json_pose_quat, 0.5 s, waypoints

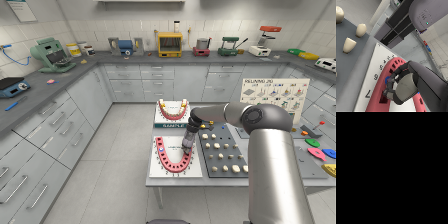R 446 -102 13, 1 0 -100, -88 47 -1, 3, tips 14 27 90, 15 49 92, 5 36 61, -9 34 54. Base. Camera 135 0 567, 74 1 -67, 2 -100 0
{"arm": {"position": [0.446, -0.102, 0.013], "rotation": [0.002, -0.514, 0.858, -0.002], "gripper": 0.003, "thumb": [0.014, 0.027, 0.090], "index": [0.015, 0.049, 0.092], "middle": [0.005, 0.036, 0.061], "ring": [-0.009, 0.034, 0.054]}, "base": [0.000, 0.000, 0.000]}

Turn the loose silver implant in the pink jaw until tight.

{"arm": {"position": [0.450, -0.105, 0.014], "rotation": [0.001, 0.103, 0.995, 0.001], "gripper": 0.000, "thumb": [0.016, 0.037, 0.086], "index": [0.017, 0.036, 0.085], "middle": [0.006, 0.036, 0.057], "ring": [-0.009, 0.034, 0.051]}}
